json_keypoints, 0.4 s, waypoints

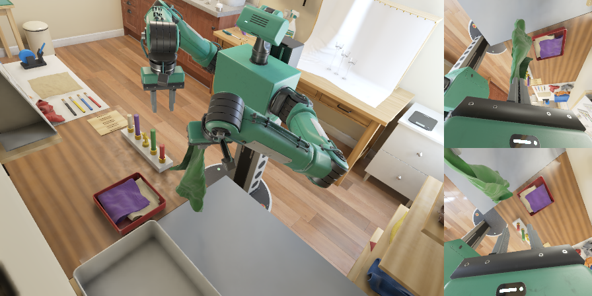R 598 80 1245, 0 0 -100, 91 -41 0, 39. L 594 259 1227, -22 -46 -86, 88 -47 3, 2. Base. Camera 991 646 1727, -58 -46 -67, -71 69 14
{"right": {"points": [598.6, 80.4, 1365.3, 571.4, 92.0, 1245.3, 625.4, 68.0, 1245.3]}, "left": {"points": [620.7, 314.8, 1330.1, 603.9, 254.3, 1227.2, 584.8, 264.6, 1226.6]}, "base": [0.0, 0.0, 0.000]}

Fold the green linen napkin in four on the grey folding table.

{"right": {"points": [600.0, 64.4, 1370.8, 575.0, 85.3, 1251.0, 623.8, 43.7, 1250.7]}, "left": {"points": [620.1, 301.0, 1345.0, 600.3, 249.6, 1237.9, 584.3, 261.7, 1236.9]}, "base": [-0.1, 0.0, 0.000]}
